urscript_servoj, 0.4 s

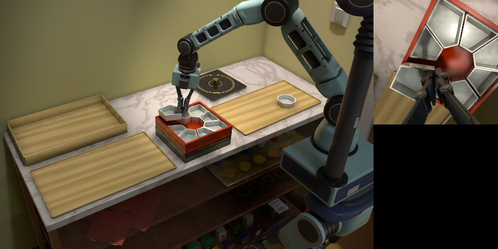R joints -32 36 -3 91 5 48 70, 517 281 950, 6 6 -100, -69 -72 -9, 2. Torso joints 370. Base. Camera -617 995 1830, 69 -44 -58, -54 -84 1
servoj([-0.5508, 0.6328, -0.0572, 1.5928, 0.0825, 0.8369, 1.2136])
rq_move(252)
set_torso([0.370])
set_base([0.000, 0.000, 0.0000])

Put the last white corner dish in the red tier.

servoj([-0.5531, 0.6365, -0.0586, 1.6064, 0.0805, 0.8121, 1.2140])
rq_move(255)
